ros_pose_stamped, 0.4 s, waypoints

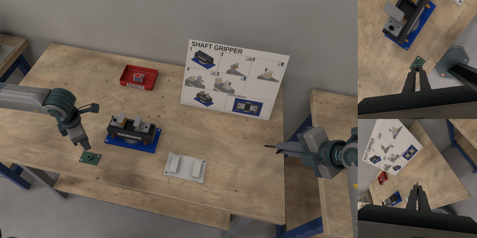R 726 -303 264, 30 49 -82, -32 -75 -57, 5. L 454 309 110, 0 0 -100, -48 -88 0, 12. Base. Camera 249 -193 941, 49 27 -83, 51 -86 3
right_pose: {position: {x: 0.7259, y: -0.3034, z: 0.2638}, orientation: {x: -0.931, y: 0.204, z: -0.097, w: 0.287}}
right_gripper: {position: 0.0052}
left_pose: {position: {x: 0.4543, y: 0.3086, z: 0.1095}, orientation: {x: 0.969, y: -0.246, z: 0.002, w: 0.002}}
left_gripper: {position: 0.0115}
base: {forward: 0.0000, left: 0.0000, turn_left: 0.000}

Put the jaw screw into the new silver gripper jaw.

right_pose: {position: {x: 0.7263, y: -0.3039, z: 0.2636}, orientation: {x: -0.931, y: 0.204, z: -0.097, w: 0.287}}
right_gripper: {position: 0.0000}
left_pose: {position: {x: 0.5742, y: 0.2164, z: 0.1913}, orientation: {x: 0.936, y: -0.352, z: -0.001, w: 0.001}}
left_gripper: {position: 0.0000}
base: {forward: 0.0000, left: 0.0001, turn_left: 0.000}
